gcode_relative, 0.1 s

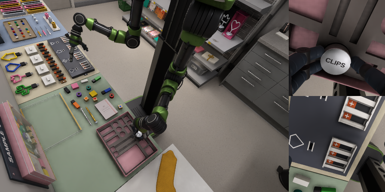R 422 -360 958, 0 0 -100, -87 -50 0, 126, tips 0 -75 146, 12 74 147, -12 74 147. L 340 326 887, -1 2 -100, 35 -94 -2, 35, tips 0 26 145, 12 -25 147, -12 -27 147. Base. Camera 612 554 1730, -43 -41 -80, -83 54 16

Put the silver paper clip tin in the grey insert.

T2 G91 G1 X-0.1 Y0.0 Z-0.5 A0.0 B0.0 C0.0 S20.5
